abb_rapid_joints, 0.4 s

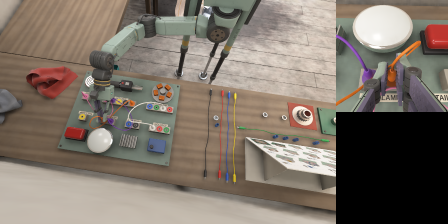R joints 95 81 -70 85 -93 63 -13, 729 -484 64, 73 -4 -68, -4 -100 2, 11. Torso joints 567. Base. Camera 932 -192 772, -35 -1 -94, -12 99 4
MoveAbsJ [95.3,80.8,-69.6,85.2,-93.0,62.9,-12.8], vmax, fine, tool0;
g_MoveTo 10.5;
Set_torso [566.8];
Set_base [0.0,0.0,0.0];

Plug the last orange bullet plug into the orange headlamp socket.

MoveAbsJ [95.3,81.0,-69.5,84.9,-92.6,63.5,-12.8], vmax, fine, tool0;
g_MoveTo 25.5;
Set_base [0.1,-0.1,0.0];
